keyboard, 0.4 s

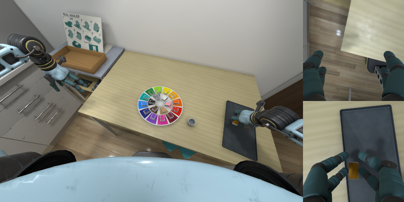R 484 531 212, 21 91 36, 86 0 -51, 18, tips 19 -17 131, 19 17 131, -19 18 132, -19 -19 132. L -423 415 341, 0 100 0, 100 0 -5, 112, tips 19 66 131, 19 -66 131, -19 -66 131, -19 66 131. Base. Camera 611, 0 85 53, 100 0 0

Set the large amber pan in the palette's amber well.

R> a71 r6 w45 e6 middle 0 -1 -1 ring 0 2 -1 L> w1
